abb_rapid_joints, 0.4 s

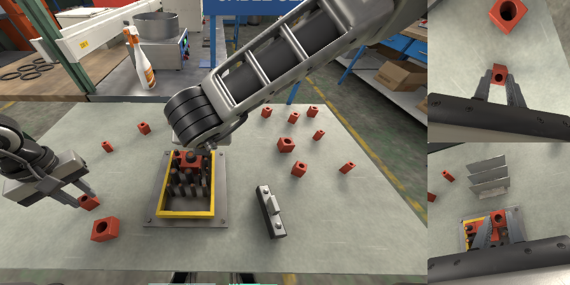R joints 119 4 -113 120 -108 74 121, 387 22 128, 58 0 -81, -1 -100 0, 26. L joints 113 94 -124 134 -92 83 -96, 263 330 45, -8 -9 -99, -70 72 0, 26. Torso joints 409. Base. Head 0 49. Camera 118 0 419, 66 0 -75, 0 -100 0
T_ROB_R: MoveAbsJ [118.8,3.7,-112.9,120.1,-108.1,74.0,121.0], vmax, fine, tool0;
T_ROB_R: g_MoveTo 26.4;
T_ROB_L: MoveAbsJ [113.2,93.7,-124.5,133.9,-92.2,83.2,-95.6], vmax, fine, tool0;
T_ROB_L: g_MoveTo 26.3;
Set_torso [408.7];
Set_base [0.0,0.0,0.0];
Set_head [0.0,48.7];

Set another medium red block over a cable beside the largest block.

T_ROB_R: MoveAbsJ [117.7,3.3,-113.7,120.0,-109.4,73.7,121.8], vmax, fine, tool0;
T_ROB_R: g_MoveTo 18.9;
T_ROB_L: g_MoveTo 18.9;
Set_base [-0.2,0.0,0.0];
